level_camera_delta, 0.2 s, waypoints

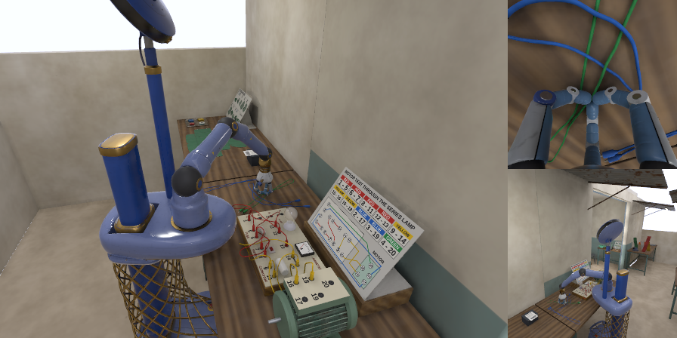R 66 909 1369, 0 100 -1, -66 0 75, 3, tips 0 -11 133, 8 5 133, -8 5 133. Base. Camera 909, 0 48 88, 100 -1 0

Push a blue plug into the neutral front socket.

R499503500500500500497t500499499i497498499m504498499
